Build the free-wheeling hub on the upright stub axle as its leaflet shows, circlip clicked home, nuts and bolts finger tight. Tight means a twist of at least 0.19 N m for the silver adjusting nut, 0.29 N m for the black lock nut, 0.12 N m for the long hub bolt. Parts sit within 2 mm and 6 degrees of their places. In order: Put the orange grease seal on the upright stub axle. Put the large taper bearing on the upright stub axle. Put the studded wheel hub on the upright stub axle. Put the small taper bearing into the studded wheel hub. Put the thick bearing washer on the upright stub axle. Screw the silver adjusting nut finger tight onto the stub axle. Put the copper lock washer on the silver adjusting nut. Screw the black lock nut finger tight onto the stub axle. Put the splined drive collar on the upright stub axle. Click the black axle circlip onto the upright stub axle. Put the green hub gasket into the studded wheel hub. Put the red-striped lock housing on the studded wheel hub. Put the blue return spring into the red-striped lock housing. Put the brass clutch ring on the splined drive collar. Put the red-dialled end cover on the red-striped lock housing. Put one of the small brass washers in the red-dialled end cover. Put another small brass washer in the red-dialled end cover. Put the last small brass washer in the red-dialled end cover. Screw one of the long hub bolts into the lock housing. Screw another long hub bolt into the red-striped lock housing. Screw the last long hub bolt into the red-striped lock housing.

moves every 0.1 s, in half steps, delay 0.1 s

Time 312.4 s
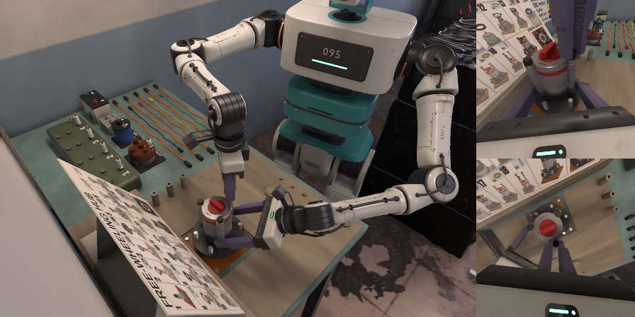C542 R496655385500600500503500600014e467593454 L491677376417550524528500596095e619638380

R498500501500606500500
R498500501500606500500e498496501
R498500501500606500500
R500500500500608500500
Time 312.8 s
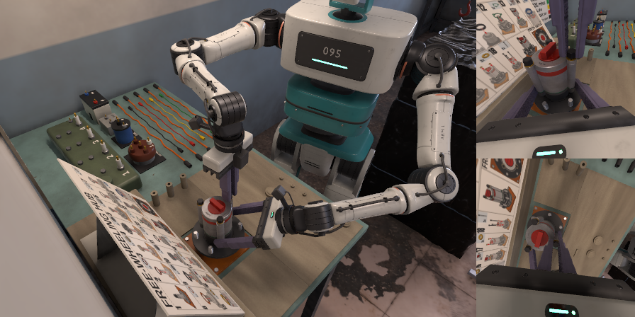C542 R496655385500600500574500567014e467593454 L491677376417550524528500596095e619639380

R501500502500608500500
R501500502500606500500
R501500502500606500500e500498500
R501500502502606499500
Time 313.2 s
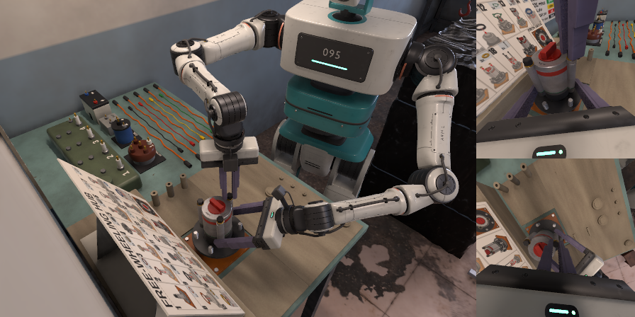C542 R496655384500600500600500492014e467594454 L491677376417550524528500596095e619639380

R501500502502606499500
R501500502500606500500
R501500502500608500500e499502503
R501500502499608498500
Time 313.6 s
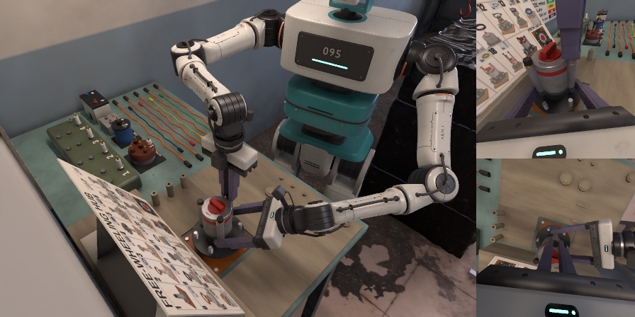C542 R496655385499600500564500423014e467594454 L491677376417550524528500596095e619638380

R501500502499606498500
R501500502499606498500e498498501
R501500502502606499500
R500500500502606499500
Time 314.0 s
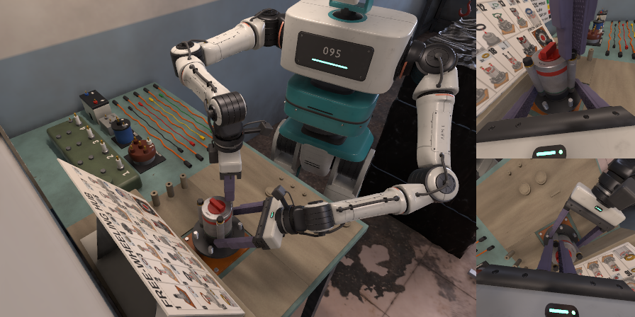C542 R496655385500600500488500401014e467595454 L491677376417550524528500596095e619639380

R500500500500606500500
R500500500500600500515
R500500500500562500508
R500500500500522500500
